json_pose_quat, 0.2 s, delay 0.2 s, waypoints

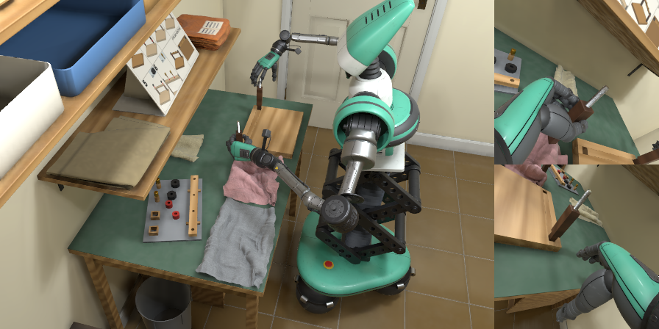R 509 -385 86, 10 16 -98, 50 84 18, 96, tips 15 -12 123, 21 104 125, 4 107 125, -12 107 121, -28 104 102. L 502 123 152, 31 -91 -26, -95 -31 -1, 19, tips 16 -28 124, 21 -62 127, 4 -62 125, -13 -61 122, -27 -62 109. Base. Camera 133 1469 1286, 18 -72 -67, -97 -25 0
{"right": {"position": [0.509, -0.385, 0.086], "rotation": [0.026, 0.265, 0.960, 0.088], "gripper": 0.096, "thumb": [0.015, -0.012, 0.123], "index": [0.021, 0.104, 0.125], "middle": [0.004, 0.107, 0.125], "ring": [-0.012, 0.107, 0.121], "little": [-0.028, 0.104, 0.102]}, "left": {"position": [0.502, 0.123, 0.152], "rotation": [0.351, 0.642, -0.469, 0.494], "gripper": 0.019, "thumb": [0.016, -0.028, 0.124], "index": [0.021, -0.062, 0.127], "middle": [0.004, -0.062, 0.125], "ring": [-0.013, -0.061, 0.122], "little": [-0.027, -0.062, 0.109]}, "base": [0.000, 0.000, 0.000]}

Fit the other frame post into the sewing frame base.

{"right": {"position": [0.509, -0.384, 0.086], "index": [0.021, 0.106, 0.124], "little": [-0.029, 0.104, 0.102]}, "left": {"position": [0.501, 0.065, 0.145], "rotation": [0.381, 0.616, -0.508, 0.467], "gripper": 0.005, "thumb": [0.016, -0.043, 0.121], "index": [0.020, -0.055, 0.125], "middle": [0.004, -0.059, 0.124], "ring": [-0.012, -0.058, 0.121]}}
